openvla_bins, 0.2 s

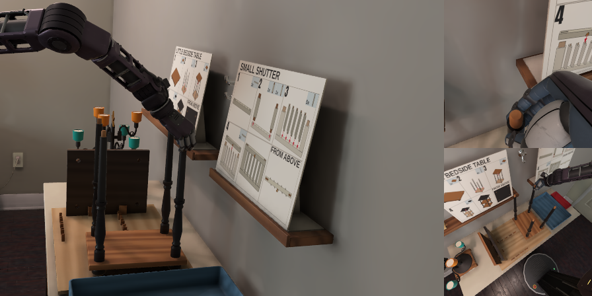R -107 -16 1370, -2 65 76, 89 35 -27, 11, tips 9 28 102, 18 49 105, 1 55 106, -11 47 102, -23 49 92. Base. Camera 707, 9 -97 -23

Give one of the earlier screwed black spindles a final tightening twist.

128 127 128 128 129 127 0 128 128 128 128 128 128 128 128 128 128 128 128 128 128 128 128 128 128
